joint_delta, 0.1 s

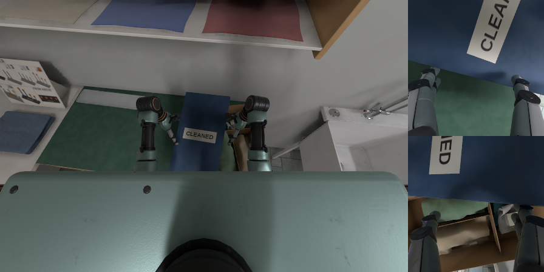R joints 5 -6 102 11 -107 8, 442 -140 156, 0 28 -96, 100 -7 -2, 126, tips 0 -75 145, 12 75 146, -12 74 147. L joints 5 -4 102 13 -107 9, 441 149 154, 0 -29 -96, -100 -8 3, 126, tips 0 75 146, 12 -73 147, -12 -74 146. Torso joints 901. Base. Head 0 66. Camera 113 -1 819, 41 0 -91, 0 -100 0

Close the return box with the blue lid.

R500500499500500497500t500500500i500501499m500500500 L500498500499499495500t500500500i500503501m500501500 B501494500
